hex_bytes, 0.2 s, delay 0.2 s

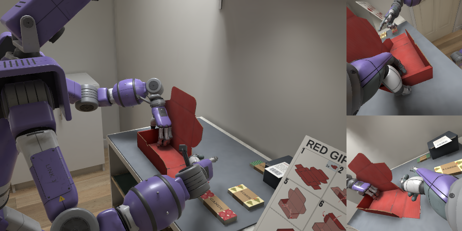R 56 507 844, -47 41 78, 88 11 47, 0, tips 37 84 87, 27 144 97, 5 48 99, -10 41 101. L -57 565 1129, -17 98 -3, -54 -7 84, 42, tips 15 -19 124, 21 -76 126, 4 -77 125, -12 -76 122. Base. Camera 1411, 1 37 93, 100 -2 0

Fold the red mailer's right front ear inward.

7E27A57F98CB6D56D3FE87CB8028088008008008027D77A380B7CE797800800800800800800864800800800800800800803811802800800800800800800
